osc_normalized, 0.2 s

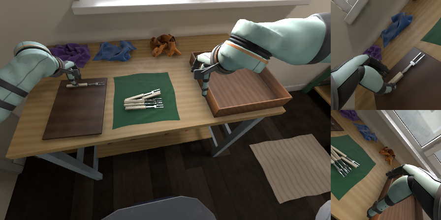R 488 -187 170, 0 0 -100, 100 0 0, 81, tips 13 -10 103, 18 89 104, 3 90 105. L 671 234 41, -1 0 -100, -100 2 1, 27, tips 13 -20 105, 17 -59 106, 3 -59 105. Base. Camera 202 -16 488, 52 -14 -84, -18 -98 5

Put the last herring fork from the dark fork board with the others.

[0.000, 0.000, 0.000, 0.000, 0.000, 0.000, -1.00, 0.000, 0.000, 0.000, 0.000, 0.000, 0.000, 0.000, 0.000, 0.000, 0.001, 0.002, -0.029, 0.000, 0.000, 0.000, 0.32, 0.000, 0.000, 0.000, 0.000, 0.000, 0.000, 0.000, 0.000, 0.000, 0.000, 0.000, 0.000]
